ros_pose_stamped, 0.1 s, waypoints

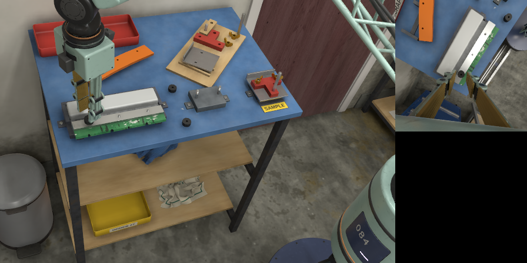R 753 -522 977, -1 0 -100, -38 92 0, 36. Camera 911 261 1869, -35 -54 -76, -91 37 15
pose: {position: {x: 0.7527, y: -0.5223, z: 0.9772}, orientation: {x: 0.196, y: -0.981, z: 0.000, w: 0.006}}
gripper: {position: 0.0357}

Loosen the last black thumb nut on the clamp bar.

pose: {position: {x: 0.7534, y: -0.5221, z: 0.9772}, orientation: {x: 0.197, y: -0.980, z: 0.001, w: 0.001}}
